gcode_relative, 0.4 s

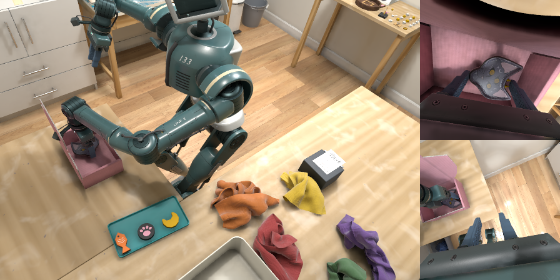R 358 -241 255, 38 0 -92, -2 -100 0, 39. L 488 -22 42, 0 -1 -100, 12 -99 1, 87. Base. Camera 529 787 985, -39 -51 -76, -86 51 10

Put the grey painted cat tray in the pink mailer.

T2 G91 G1 X-0.4 Y-0.3 Z-25.7 A0.0 B0.0 C0.0 S97.1
